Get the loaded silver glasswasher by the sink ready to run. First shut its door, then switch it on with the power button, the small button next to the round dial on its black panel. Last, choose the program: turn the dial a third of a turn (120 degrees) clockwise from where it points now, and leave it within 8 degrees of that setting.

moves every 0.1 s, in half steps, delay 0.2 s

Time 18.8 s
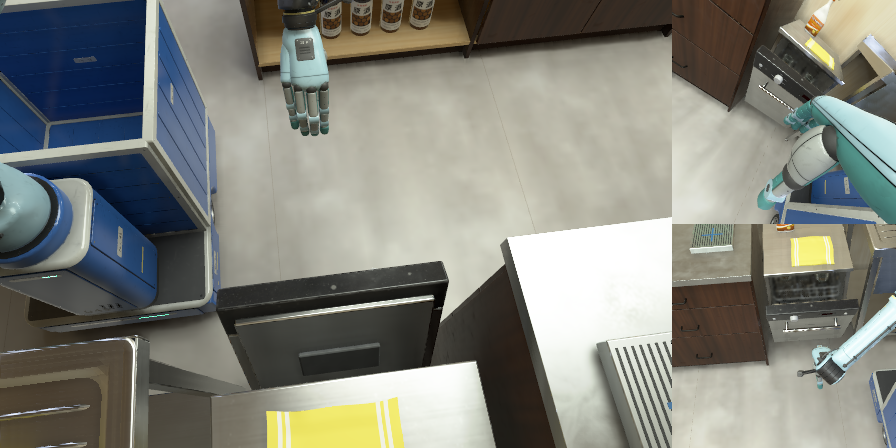C568 R490706403500600500513500401114t518487647i525624648m505625649r485625645l467623622e405590385

hold
Rt508504502i500504499m500501500
Rt544531501i502518492m500511498r500505499l500501500
Rt568567484i504534480m500527495r498514495l497505497
Rt558595460i506539472m500540486r496534483l492512492
Rt510600445i505527477m501542476r495538476l488519484
Rt478571458m501522484r497522485l489519481
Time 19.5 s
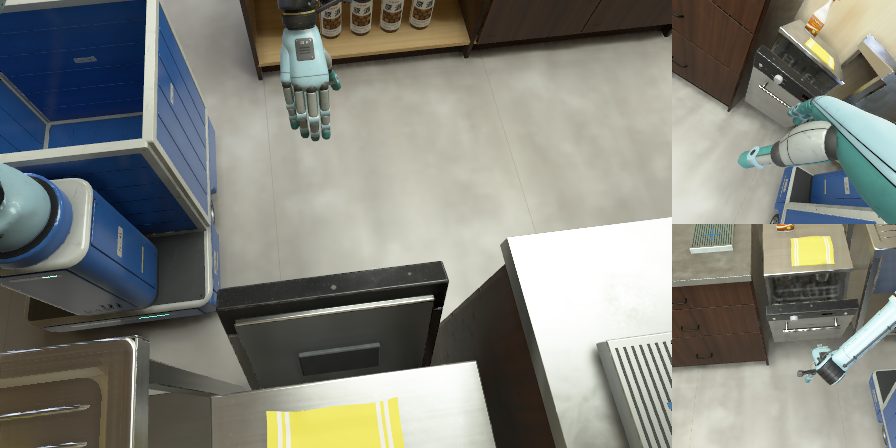C568 R490706403500600500513500401096t579534640i528650636m505646646r484636641l465625621e405590385

Rt477532481m500511490r498511489l495507493
Rt490507497i499501499m500503498r499506493l498502497
Rt497490509i491474520m499477516r500492506l500497503
Rt491474515i488433533m499411520r503437525l503470518
Rt478458512i491404525m501382478r507390499l513425509
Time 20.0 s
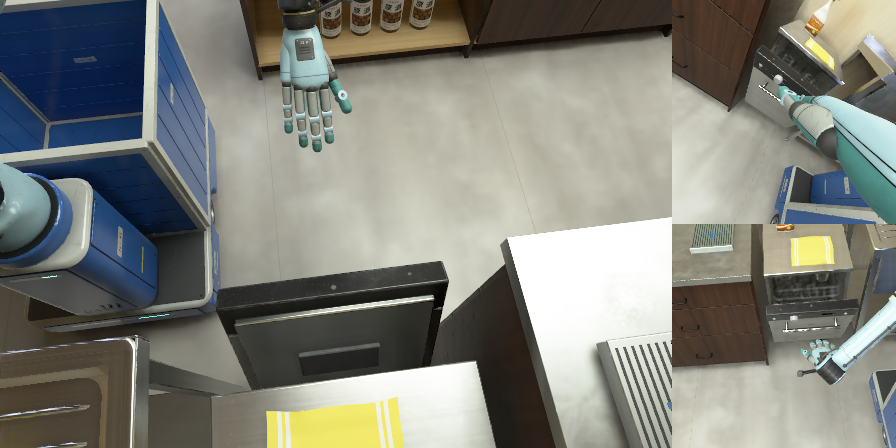C568 R490706403500600500513500401035t571619591i531666621m505678626r479670618l453642606e405590385

Rt464449498i497425508m503411444r508399450l518411472
Rt468462493i501461497m502465448r505448439l513442448
Rt480476493i501490498l509483459
Rt490489497i500497499m501499494l503499484
Rt496497497i500498500r500500497l501500495
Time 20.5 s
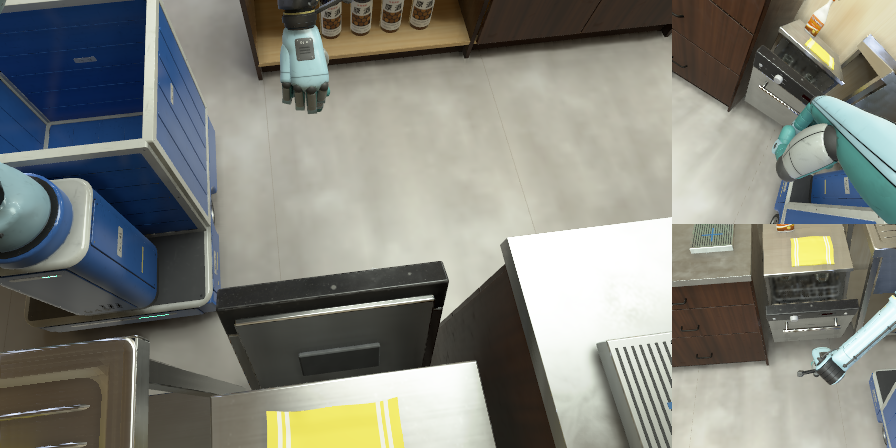C568 R490706403500600500513500401000t532560600i519565650m507552592r488548584l472546580e405590385

R501502494498496502500t498498498i501494498
R503504486493492505500t499499498
R503510472486484510500
R506514460479476514500
R505518452474470517500
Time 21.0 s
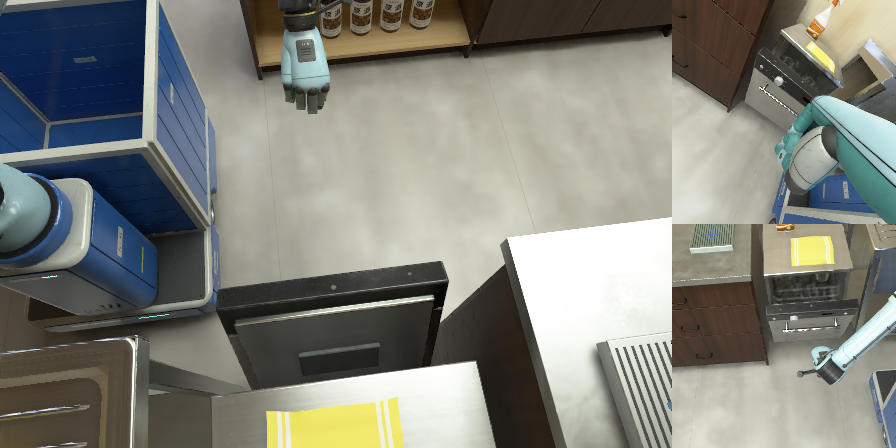C568 R491707402498600497516498401000t525553596i521555648m508551589r488548579l474546571e405590385

R506520448472470519500i499502501
R506520448472470519500
R506522448472468519500
R506522448472468519500
R504524448472468519500
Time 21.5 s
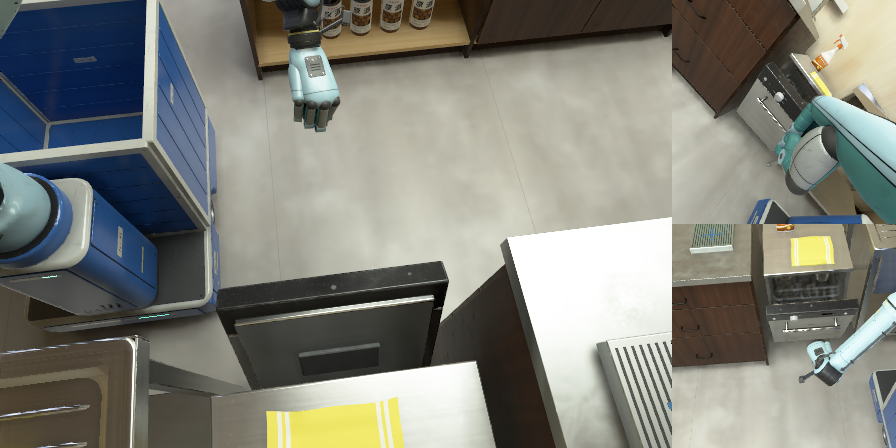C568 R491710391488597479536484408000t525553595i521556648m508551589r488548579l474546571e408593385

R506522448472468519500
R504524448472468519500
R504526448472468519500
R504528448474468519500
R502528447474468519500
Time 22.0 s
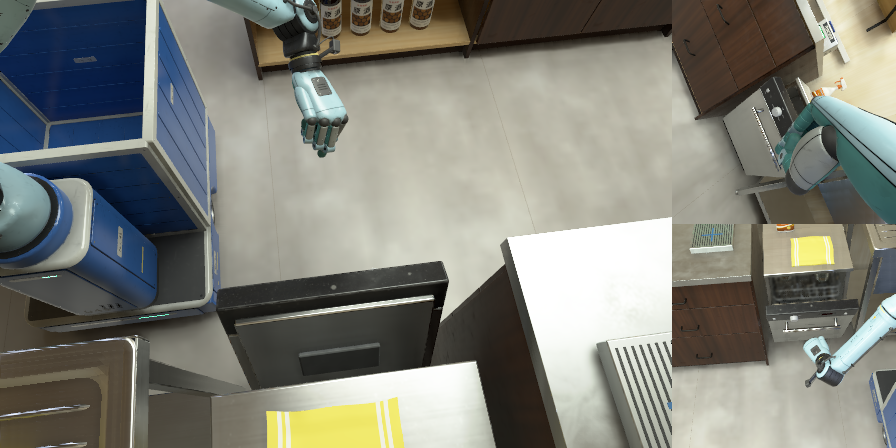C568 R492715377481586453563474427000t525553595i520557648m508551589r488548579l474546571e411597385

R502528447472468519500
R502528447472468519500
R502530447472468517500
R502530447474468517500
R500534447474468519500
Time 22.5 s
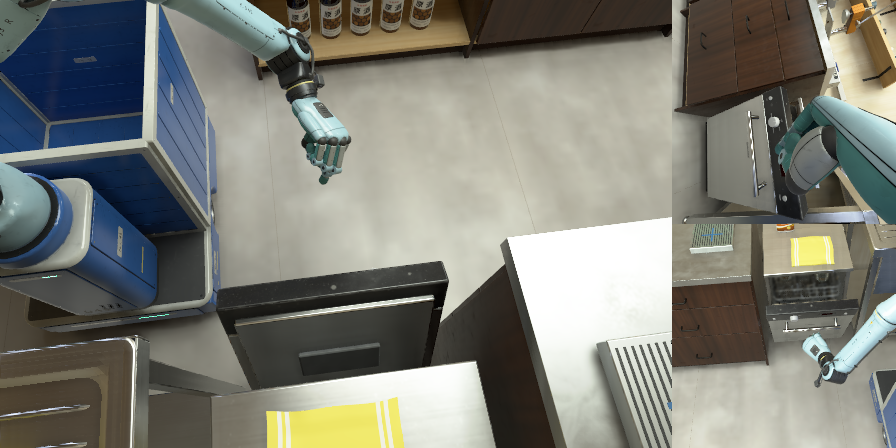C568 R493721365483573433581472449000t525553595i520557648m508551589r488548579l474546571e415601384

R502532445472468519500
R501534443472468519500
R501536443472468519500
R499536443474468519500
R499538443474466519500
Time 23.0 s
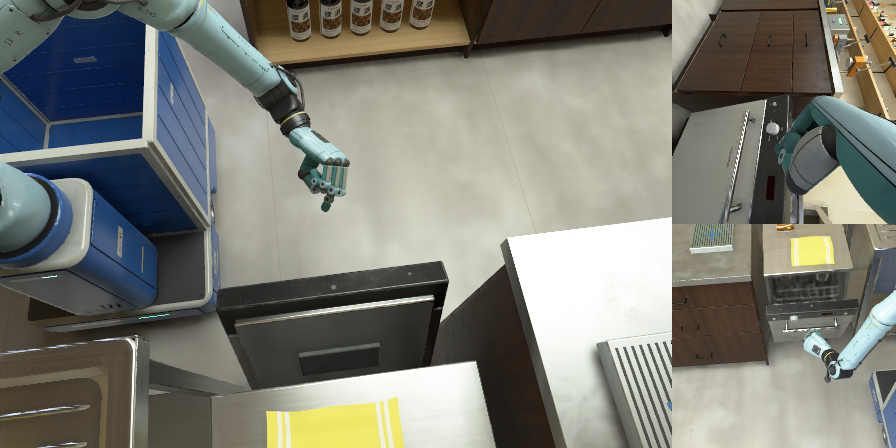C568 R494728351493553415595479479000t525553595i520557648m508551589r488548579l474546571e419605382

R499538441474466519500
R499540441472466519500
R500540439472468517500
R500536439474468519500
R500532437474468519500
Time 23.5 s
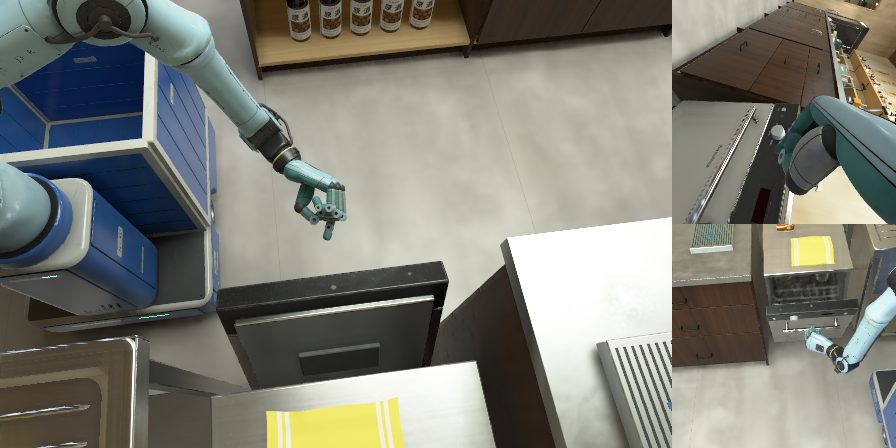C568 R495735337509534406599493507000t525553595i520557648m508551589r488548579l474546571e424611375

R500522435474468519500
R499514433474468519500
R502500429474468519500e516496426
R502488425474470519500
R506478416479474524500
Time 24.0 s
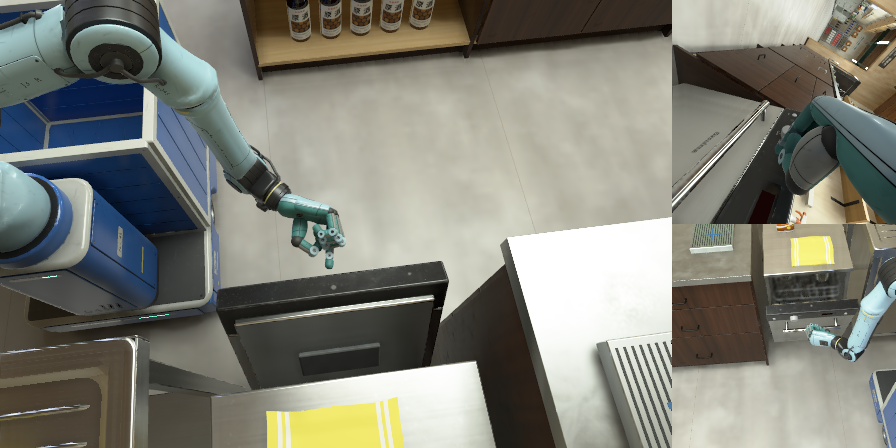C568 R496740323529517406594512531000t525553595i520557648m508551589r488548579l474546571e429616364

R510468408484482531500
R513462399490490539500
R517460389492496543500
R518462383495500546500
R518466383495502546500
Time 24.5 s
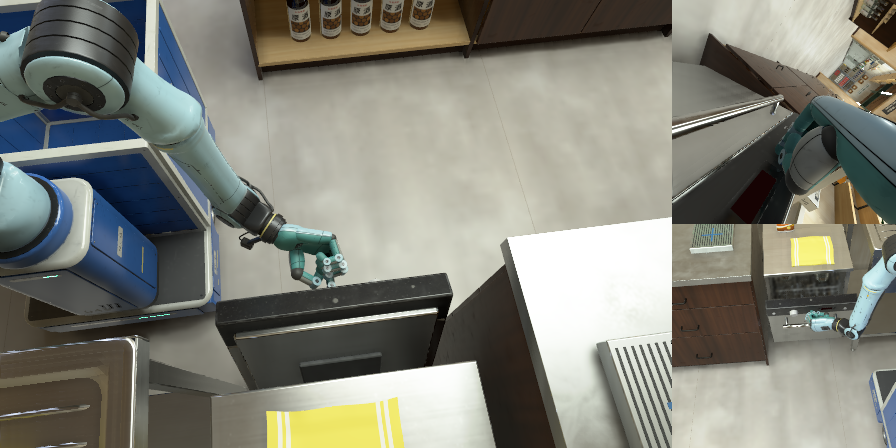C568 R498734304541512409582538542000t525553595i521556648m508551589r488548579l474546571e427608345

R518470385496502544500
R517474391496502544500
R515480401496502542500
R514486415496502540500
R513490433497502534500
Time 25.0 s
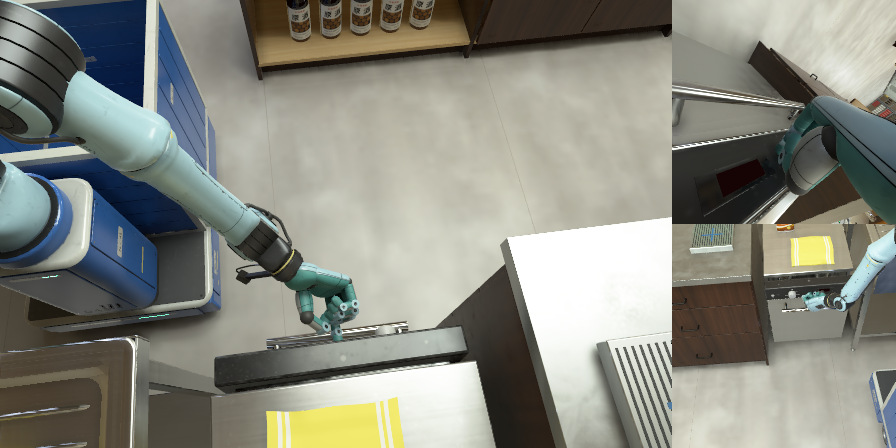C568 R501728280535521409564566539000t525553595i520558648m508551589r488548579l474546571e419596329

R512494449499502528500
R508496471499502518500
hold
hold
R504498491500500500500
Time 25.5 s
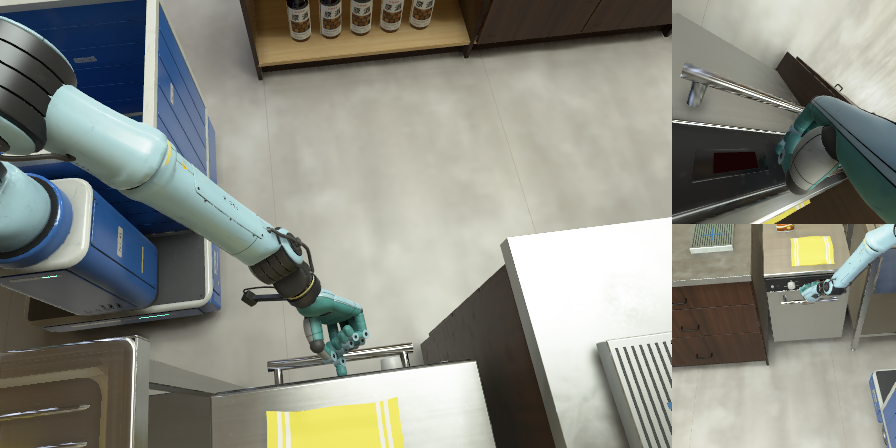C568 R503727268529526408548579538000t525553595i520557648m508551589r488548579l474546571e419593323

hold
hold
R503498493
R506498503
R509496518498500500500
R520496547498496500500
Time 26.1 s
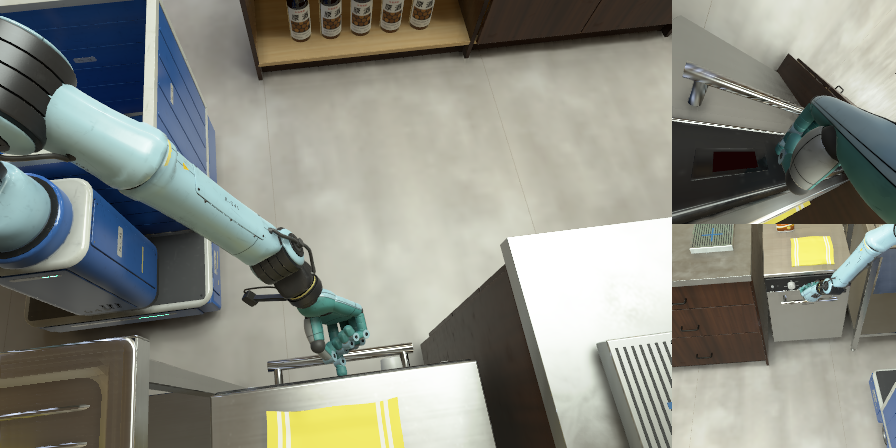C568 R503727268529527408547580538000t525553595i521556648m508551589r488548579l474546571e419593323

R531498571498492500500
R561498575498486500500
R588500560498480500500
R610502540498478500500
R619502525498476500500
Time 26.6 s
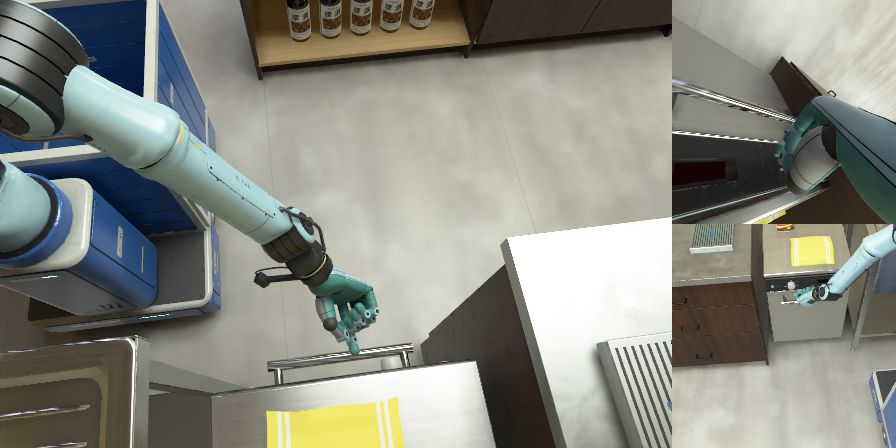C568 R511726279534525410545580539000t525553595i520557648m508551589r488548579l474546571e421594328

R623502518498476500500
R622502511498476498500
R613500495498476498500
R598500476500478498500
R568500456500482500500
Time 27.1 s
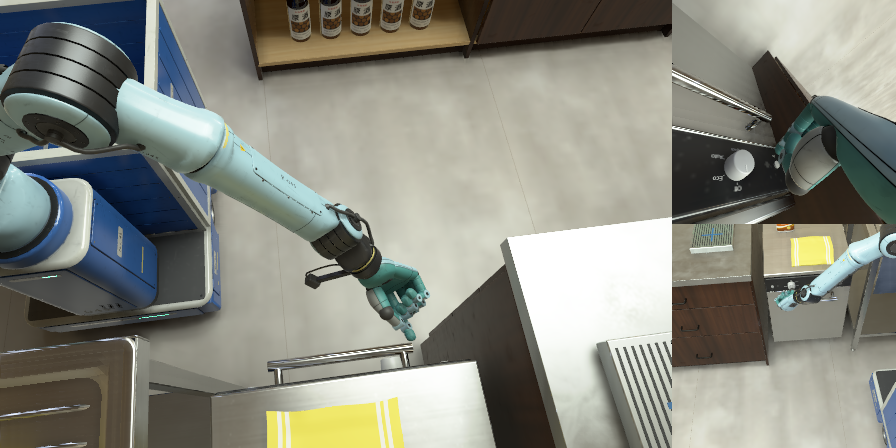C568 R539727285550523416538581545000t525553595i520557648m508551589r488548579l474546571e430603330

R539500446500488500500
R517498454
R508496471
R503498486500498500500
R502498492
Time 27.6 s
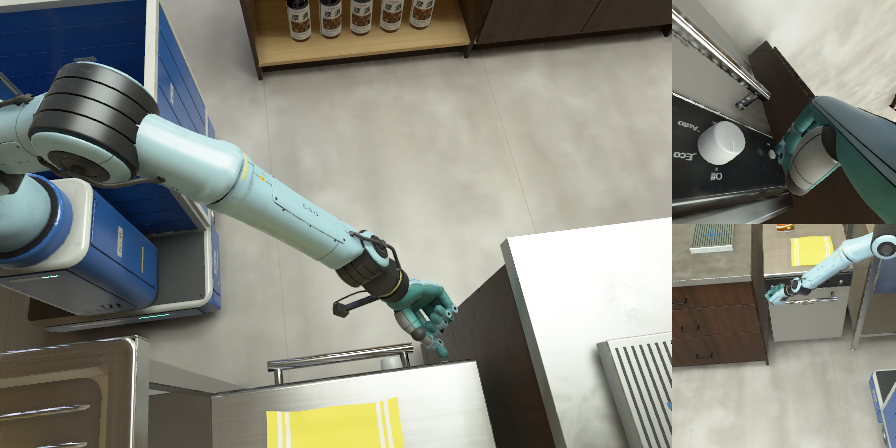C568 R550727277557523422533581548000t525553595i520557648m508551589r488548579l474546571e435610323

R502500492
R502500492
R500500490
R500498490
R500498488
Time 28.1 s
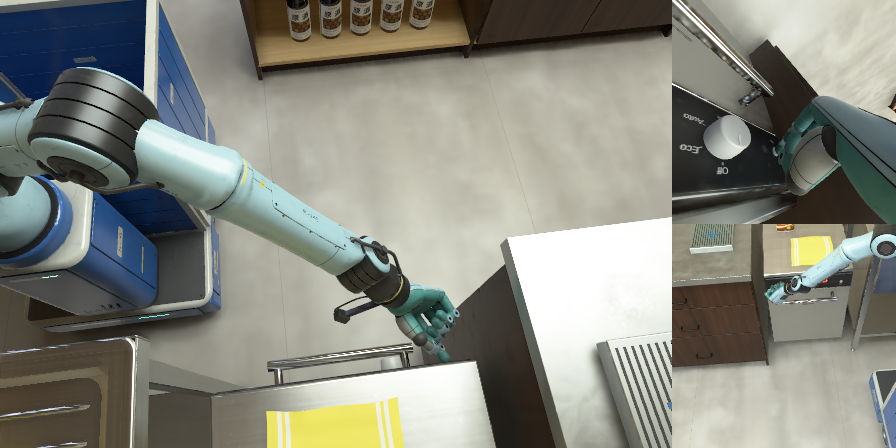C568 R551727275558523422532581549000t525553595i520557648m508551589r488548579l474546571e435611322

R500500488i500499500
R502500488
R502500490
R498500498
R493498507
R484498528
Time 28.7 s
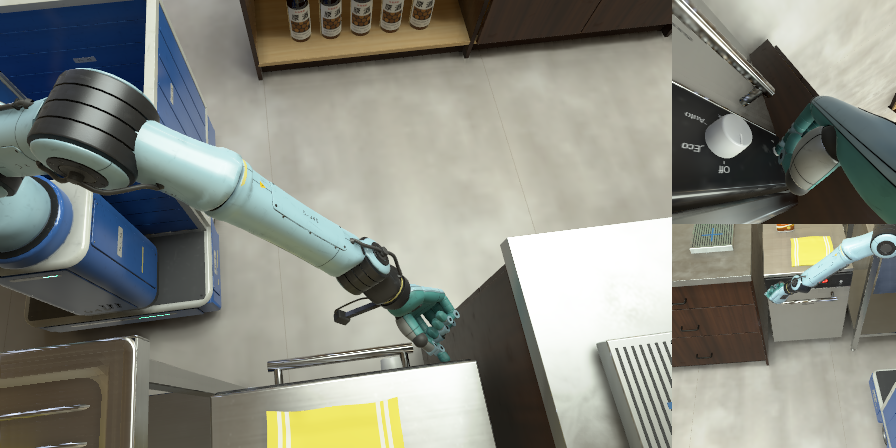C568 R551727274558524422532581549000t525553595i520557648m508551589r488548579l474546571e435611322

R476498548
R471498564
R471498566
R476500550i500501500
R485498536
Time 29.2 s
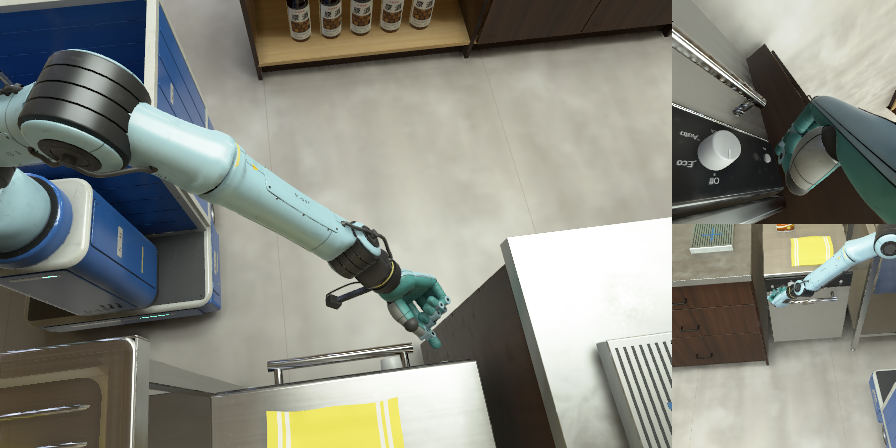C568 R547727282558523422532581549000t525553595i521556648m508551589r488548579l474546571e433608325

R491500517i500502501
R497498507i500502501
hold
hold
hold
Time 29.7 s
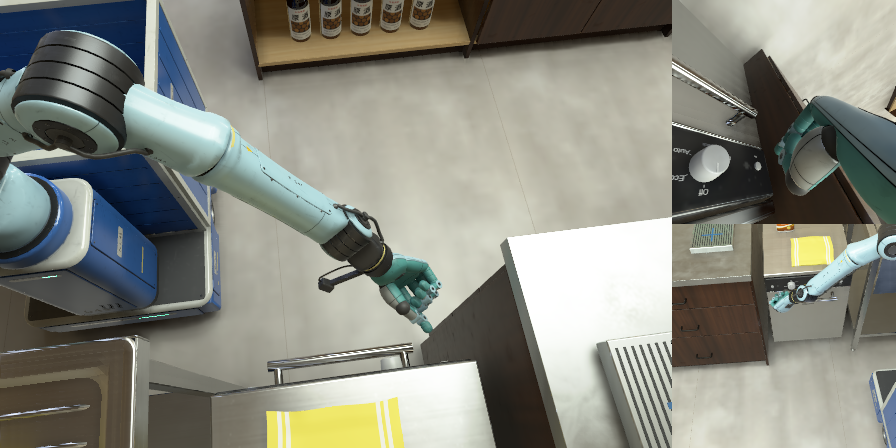C568 R544726289558523422532581548000t525553595i521556648m508551589r488548579l474546571e431606330

R500500500i499501500
Rt500500509i499511503m499500504
Rt498492533i500527506m499503524
Rt495465550i503548504m498527549
Rt494443540i505548499m500564551l501500500
Rt495446517i506532497m501560531
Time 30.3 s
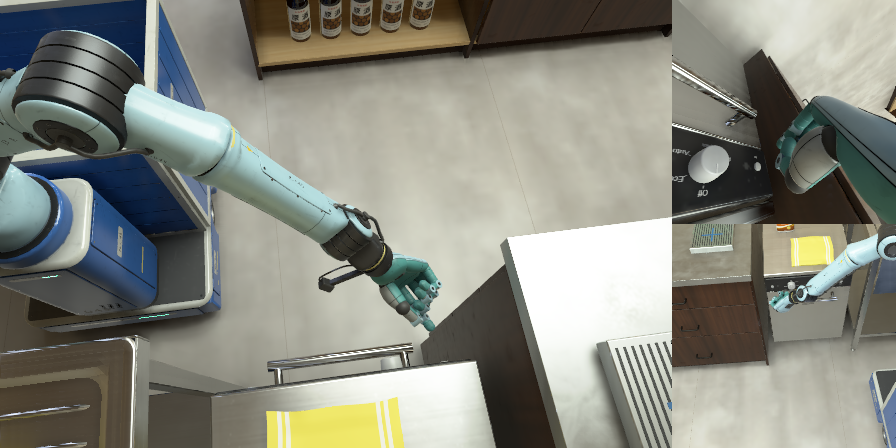C568 R544727289558523422532581549000t525552609i520570652m507551598r488548579l474546571e431606330

Rt498469500i505520495m502540509
Rt499487497m501518500
Ri502507498
hold
Rt500507501i501500499m500496500
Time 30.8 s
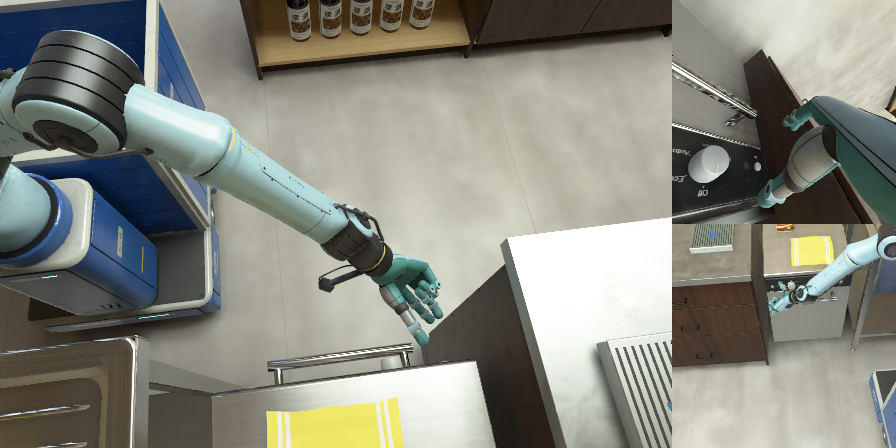C568 R544727289558523422532581549112t518489647i527619650m507620649r488548579l474546571e431606330

R494498499495504503500t500511501i500494500m500492500
R488498498490508508500t500512501i500491500m500490500
R478500496485516515500t500511500i500491500m500490500
R473502495480520521500t500510500i500490500m500490500
R469502494477524524500t500511500i500490500m500489500
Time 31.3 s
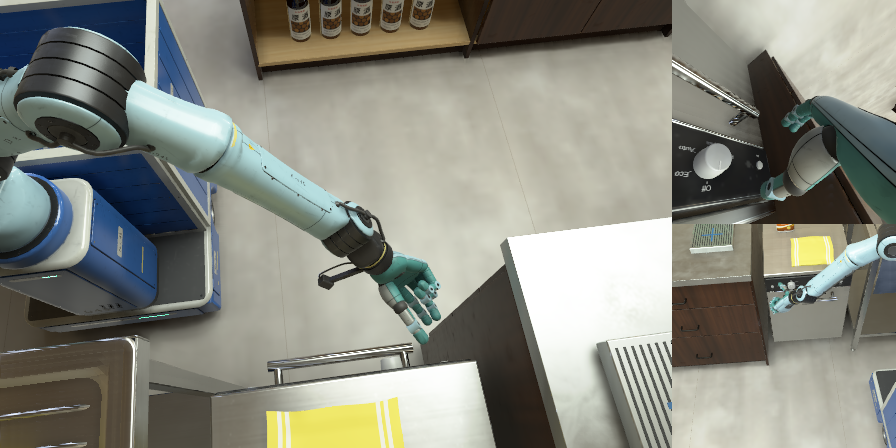C568 R543726288555522420531584545097t518500648i528614649m507615649r488548579l474546571e432606331

R467504494477524526500t500511500i500489500m500489500
R465504493477526526500t500511500i500490500m500489500
R465504491475526526500t500503500i500489500m500489500
R467504494475526526500t500503500i500495500m500495500
R467504492475524526500t500502500i500496500m500497500
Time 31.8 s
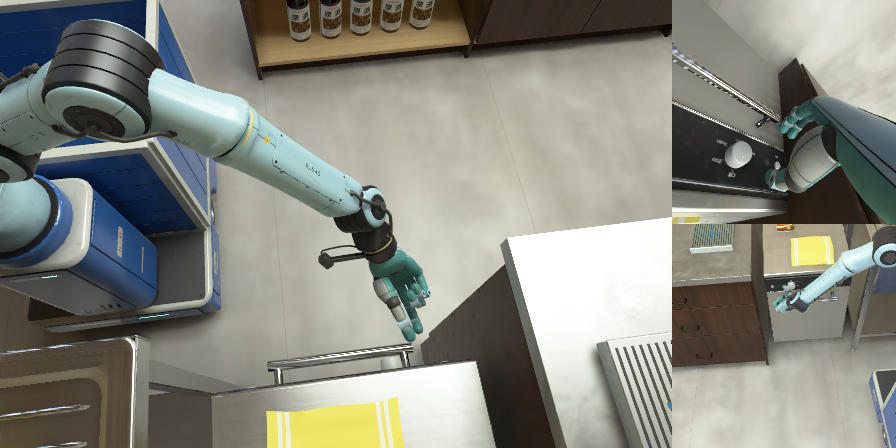C568 R535727286537516408521595525063t518516648i528598649m507597649r488548579l474546571e436608336

R467504492477524526500t500503500
R469504492477524524500t500503500i500497500m500497500r500500499
R474502495480520519500t500499500i500499500m501500500
R482502497485514513500t500501500
R490500498m500501500
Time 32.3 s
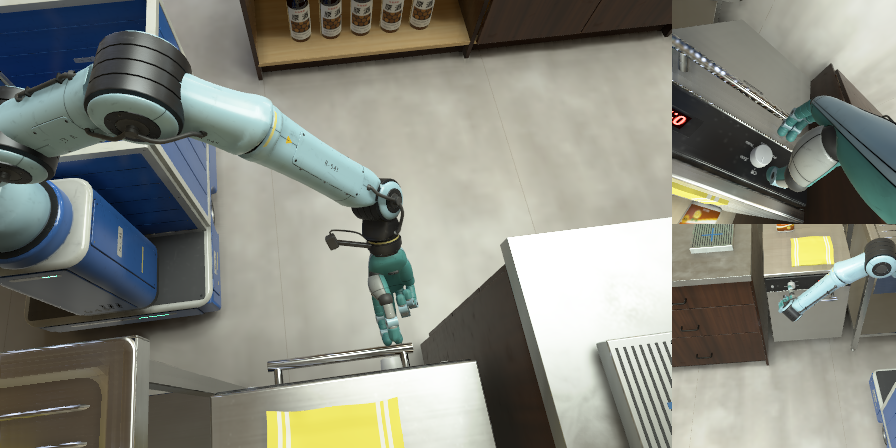C568 R528727284519505402506600507055t518519648i528592649m507592649r488548579l474546571e441617340

R496500499497504504500t500501500
hold
hold
R502498488
R503498474t500502500i500498500m500499500
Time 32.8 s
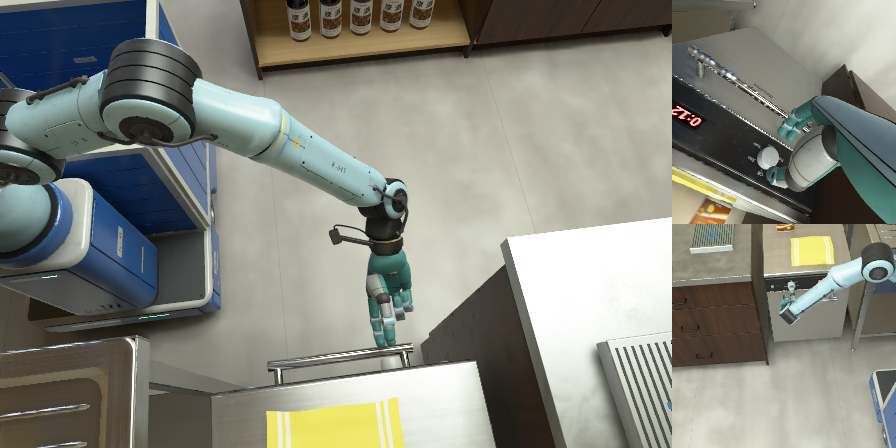C568 R525727284513500401500600500054t518520648i528591649m507592649r488548578l474546571e444621342

R504498456t500505500i500495500m500495500
R504498448i500495500
R506498450t500504500i500495500m500495500
R504498460t500504500i500495500m500495500
R503498476t500504500i500495500m500495500
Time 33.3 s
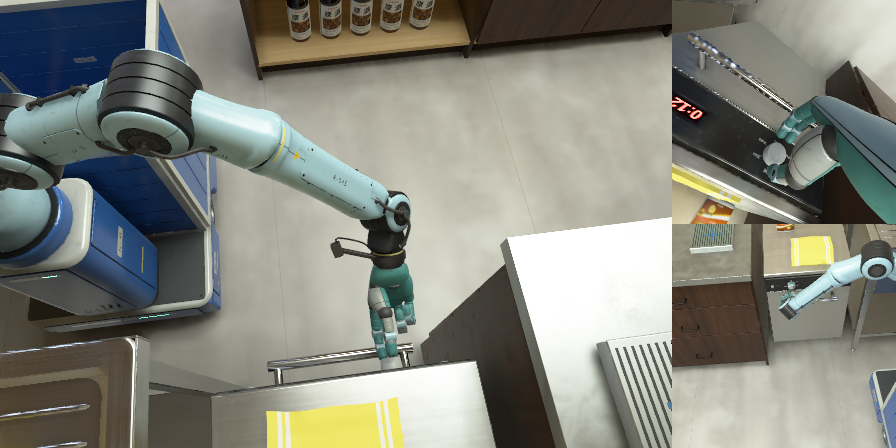C568 R526727276513500401500600500045t518524648i528586649m507588649r488548578l474546571e444621338

Rt500504500i500495500m500495500
Rt500504500i500495500m500495500
R500500500t500505500i500500499m500495500
Rt500501500i500498500m500499500
Rt501514497i499492498m500494498r500500499l501501498
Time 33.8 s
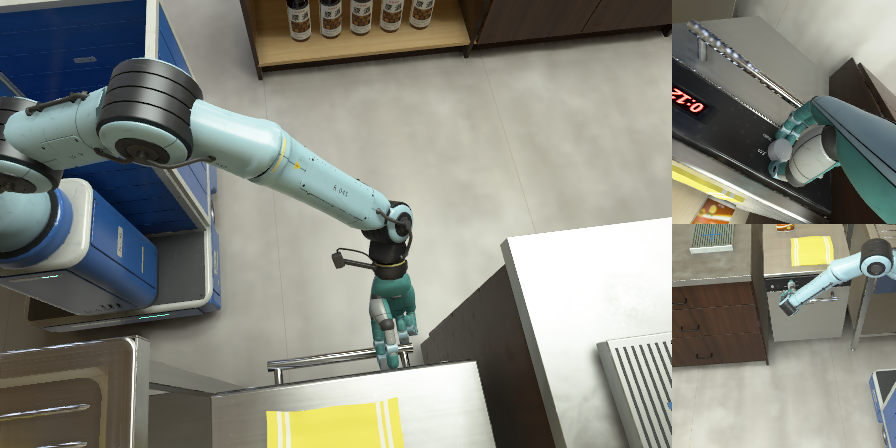C568 R526727272513500401500600500034t518529648i528581649m507581649r488548578l474546571e444622335

Rt502524493i498486497m500489496r500500496l501501497
Rt502526492i498486496m499488495
Rt502526492i498485496m499487495r500500496l501500497
Rr500500497l501501497
R500500500i498485496r500500497
R500500500500500498500r500501497l500500497
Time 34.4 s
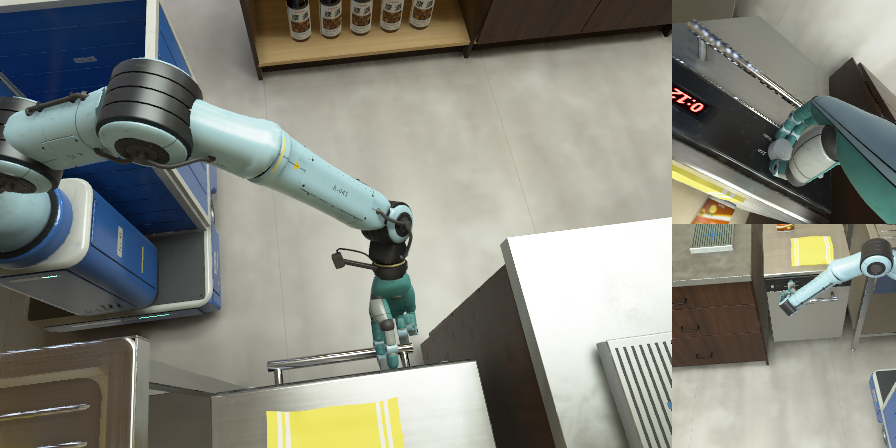C568 R526726272513500401500600500031t518531648i528580649m507580649r488548574l475547568e444622335

R500500500500500490500
R500500500503500476500r500501497l500500497
R500500500506500456500t503527492i498485496r499501497
R500498500508500438500t504529490i497484495m500487495l500501498
R500498500510498427500t506533489i497483495m500485494r499501498
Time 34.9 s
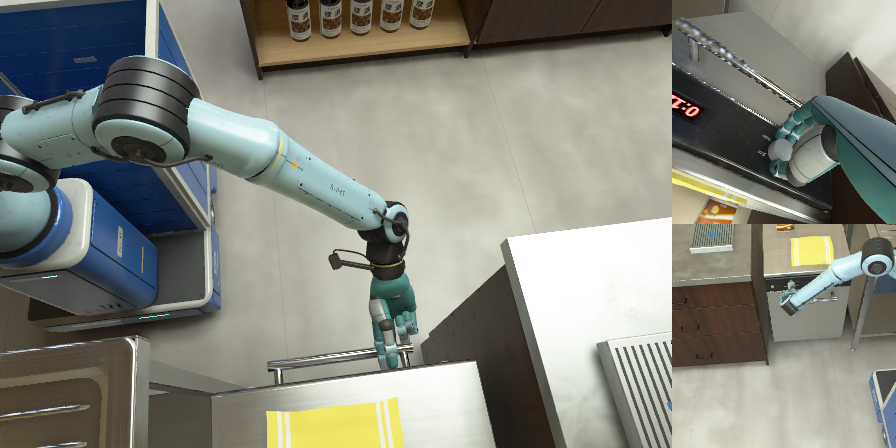C568 R526727272512500401508600501030t517531648i529579649m507579649r489549569l475548563e443621335

R500498500511498421500t507536487i497481494m500483493r500502499l500501499
R500498500512498419500r500502499l500501499
R500500500512500419500e494488491
R500500500510500416500t507536486
R500500500511500412500
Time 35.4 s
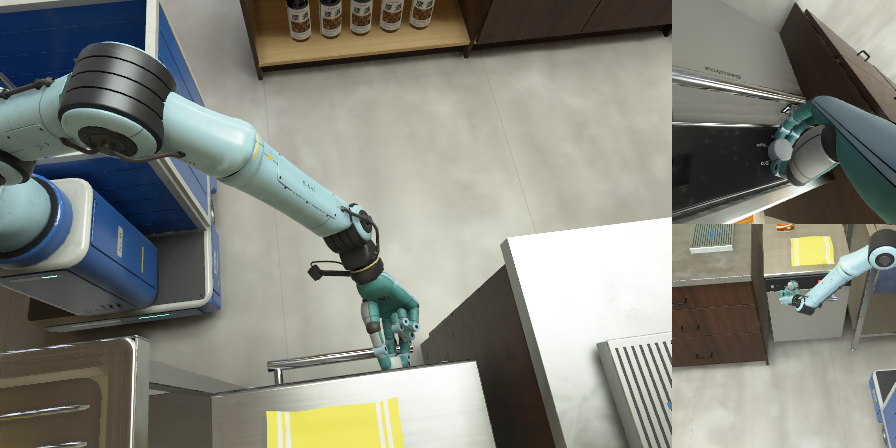C568 R526726272512500401561579508030t516532648i530579649m508579649r488551567l474549561e438614333

R500500500510500406500
R500500500511500402500
R500500500511500402500
R500500500511500402500
R500500500510500406500
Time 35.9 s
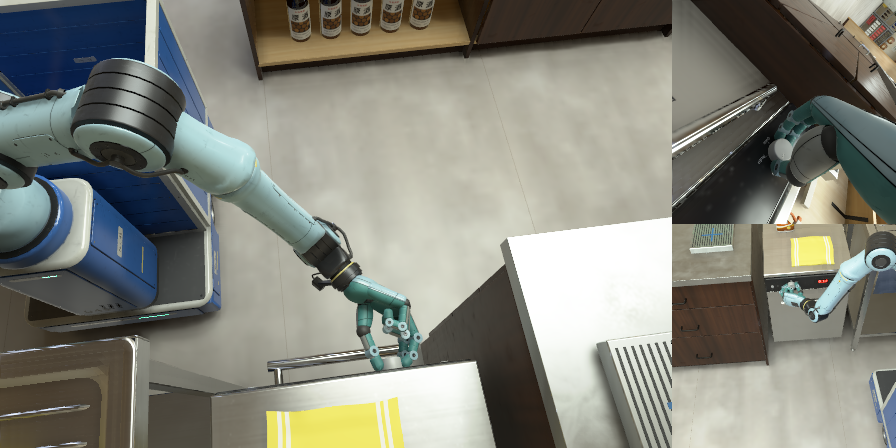C568 R526726272512501401597520512029t516532648i530578649m508579649r488551567l474549561e440618331

R500500500508500416500t508537486
R500500500505500430500
R500500500504502450500
R500500500500502467500
R500500500499502484500t508537486i495480493
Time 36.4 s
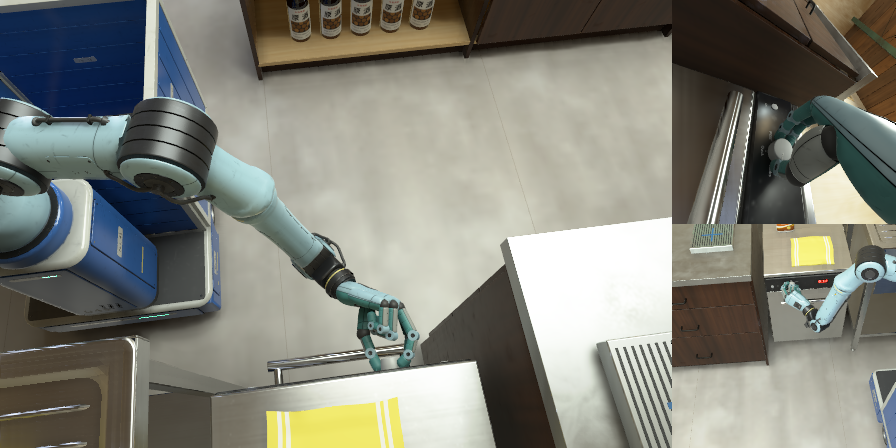C568 R526726272514501401590457512030t517531648i530578649m508579649r488551567l474549561e446634330

hold
hold
Rt506533488i497482494m499486494
R500500502t503516496i499492498m500493498
Rt500499500i501500500m501500500
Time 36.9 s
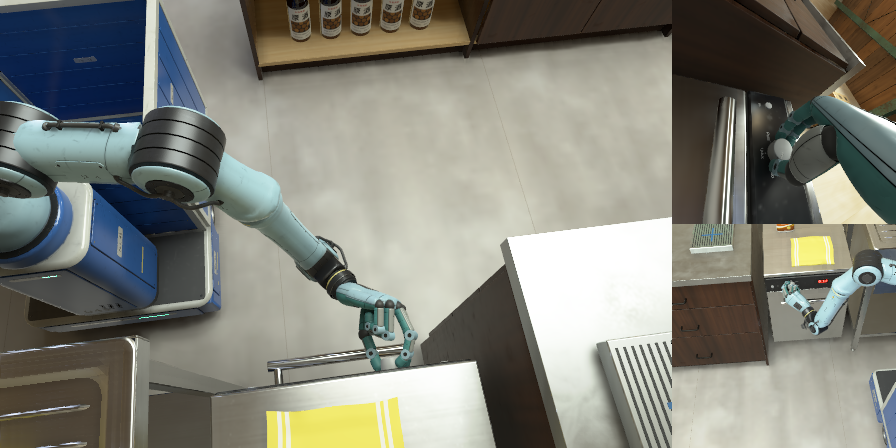C568 R526726272513500401585448511030t519531648i528579649m507578649r488551567l474549561e448638330

R499500506m501501500
R498500512i500501500
R496500522t500501500i499501500m500501500
R494500540t500499500i499502500m500502500
R493500560t500498500i500503500m500503500
R490500584t500495500i500506500m500506500r500499502l501498502
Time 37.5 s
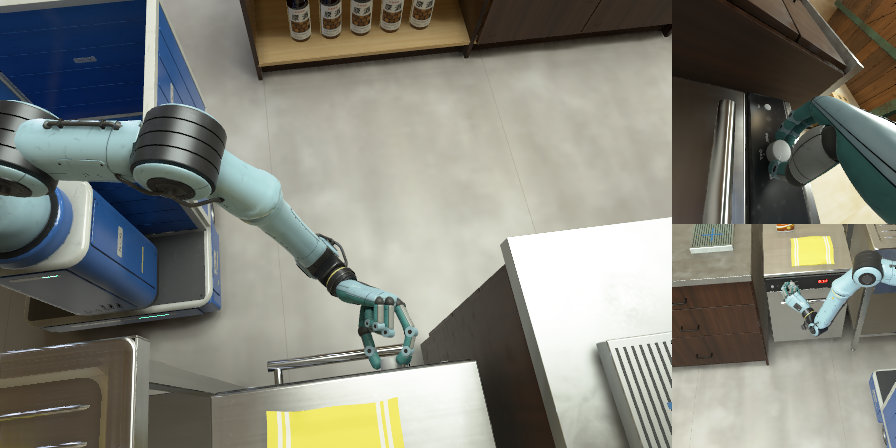C568 R526726274513500401585448511034t519528648i529581649m508580649r488551567l474549561e448638331

R487498597t500493500i500508500m500508500r500496504l500499504
R487498601t500492500i500510500m500510500r500498507l501497505
R486498591t500491500i500510500m500511500r500499504l501499506
R489500567t500490500i500510500m500511500r500500503
R494500544t500489500i500510500m500511500r500500502l500501503
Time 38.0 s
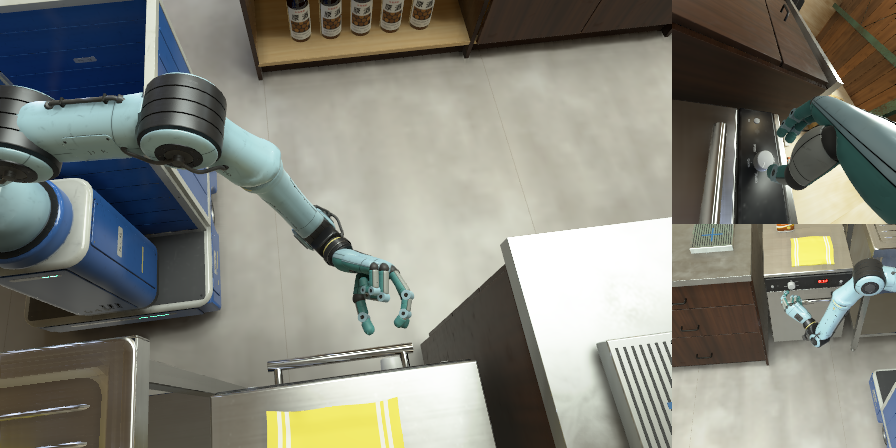C568 R524726292513500401585448511051t518521648i528590649m508590649r488548571l474547564e448637344

R498500522t500489500i500511500m500511500r500500502l500500502
Rt500489500i500511500m500511500r500500502l500500502
R500500502t500489500i500511500m500511500r500500502
Rt500489500i500510500m500510500r500500503l501500501
Rt500490500i500510500m500510500
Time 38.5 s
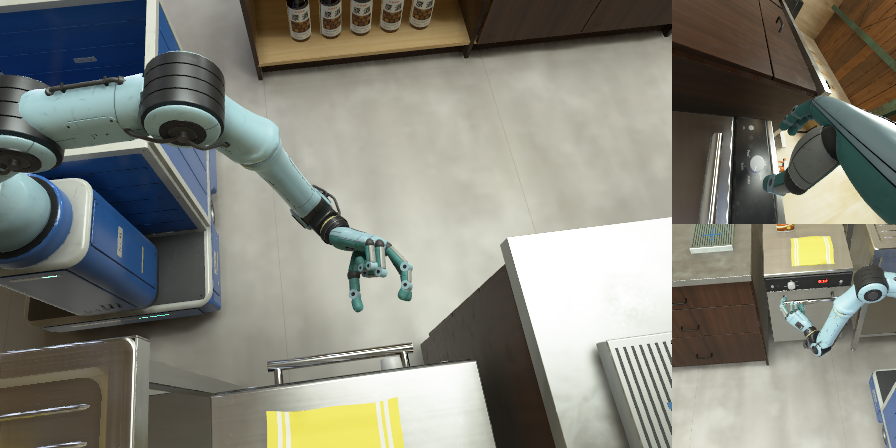C568 R522726302513500401585448511086t518505648i529608650m508608649r488548576l474547570e447637352

Rt500490499i500508499m500510500
Ri500505499
hold
hold
hold
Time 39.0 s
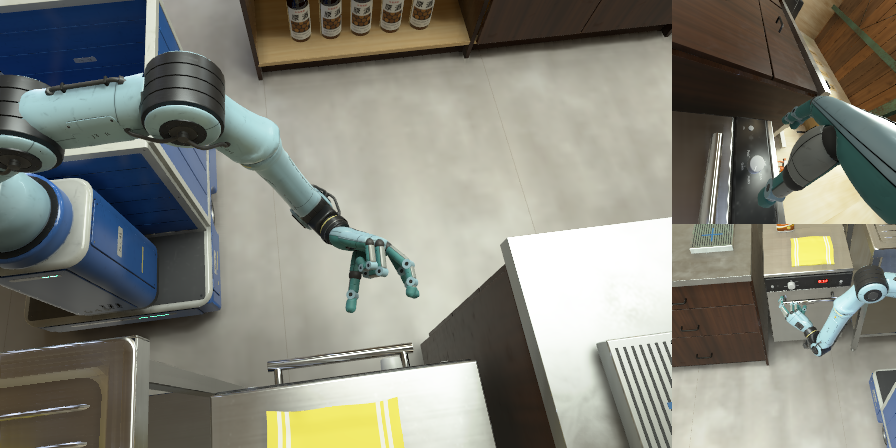C568 R522726302513500401585448511114t518489647i529623649m508624649r488548578l475547571e447637352

hold
hold
hold
hold
hold
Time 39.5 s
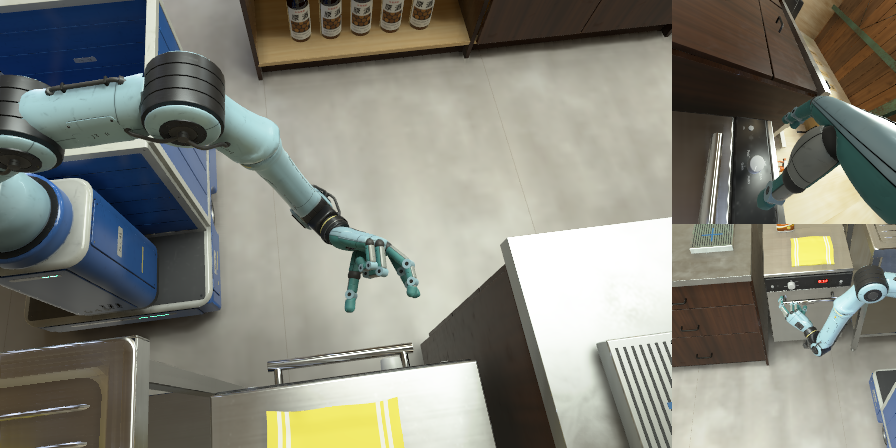C568 R522726302513500401585448511114t518487647i529624649m508625649r488548578l475547571e447637352

hold
hold
hold
hold
hold
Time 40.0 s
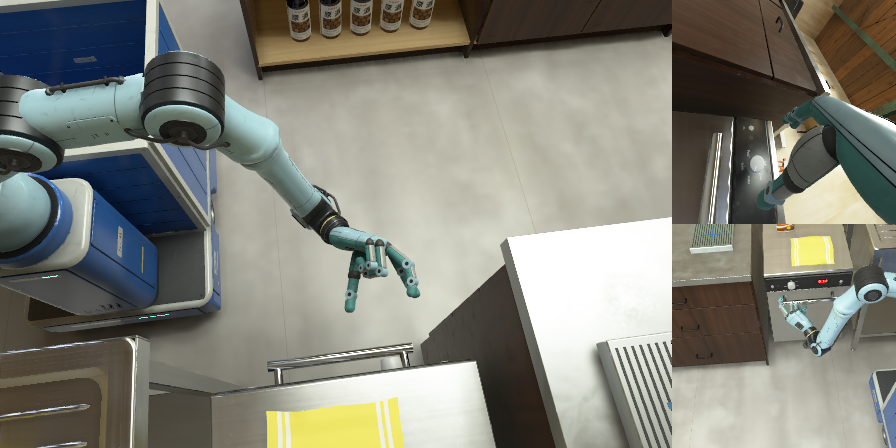C568 R522726302513500401585448511114t518487647i529624649m508625649r488548578l475547571e447637352

done
